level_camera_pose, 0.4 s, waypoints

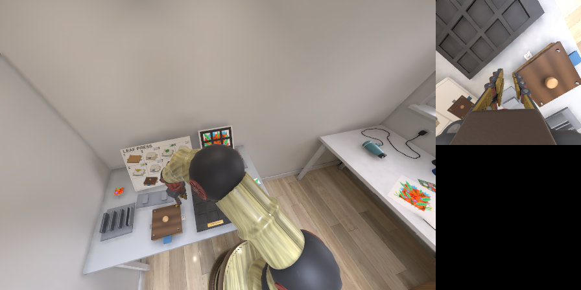R -208 833 347, -1 100 2, -40 1 -92, 24. Base. Camera 924, 0 73 68, 100 0 0
R448708337499600502460501408024 B500500500

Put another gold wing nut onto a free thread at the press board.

R479700357500600502454502411024
